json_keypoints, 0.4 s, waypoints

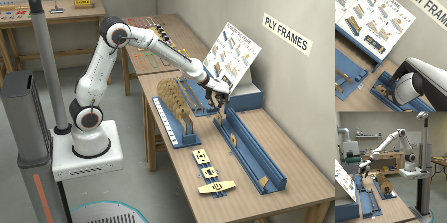R 704 131 131, 9 1 -100, 99 8 9, 3, tips 21 49 176, 22 84 178, 9 62 105, -14 57 94, -30 56 85. Base. Camera 101 -1164 1051, 21 80 -56, 97 -26 0
{"arm": {"points": [692.6, 130.3, 250.1, 692.1, 130.5, 129.5, 715.1, 132.3, 131.7], "thumb": [20.9, 48.7, 176.4], "index": [22.2, 84.1, 178.3], "middle": [9.0, 62.2, 105.2], "ring": [-13.8, 57.0, 93.8], "little": [-30.4, 55.9, 84.8]}, "base": [0.0, 0.0, 0.000]}

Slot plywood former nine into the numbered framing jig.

{"arm": {"points": [709.6, 131.4, 228.5, 709.1, 131.0, 107.9, 732.8, 129.8, 110.2], "thumb": [21.0, 48.4, 176.4], "index": [22.1, 84.3, 178.2], "middle": [9.0, 62.2, 105.4], "ring": [-13.8, 56.9, 93.8], "little": [-30.3, 56.0, 84.4]}, "base": [0.1, 0.4, 0.000]}
